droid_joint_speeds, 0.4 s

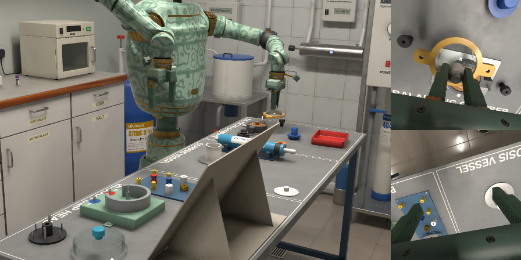R joints 6 121 -29 120 125 -62 33, 308 -479 225, 0 0 -100, 0 100 0, 110. L joints 79 39 -92 101 -133 97 36, 453 175 118, -2 0 -100, 5 -100 0, 23. Torso joints 388. Base. Camera 1318 -1931 601, -50 83 -26, 85 52 3

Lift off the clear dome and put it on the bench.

[0.00, 0.00, 0.00, 0.00, 0.00, 0.00, 0.00, 0.00, -0.17, -0.12, 0.00, -0.71, 0.11, -0.30, -0.43, 0.87, 0.000, 0.000, 0.000, 0.000]
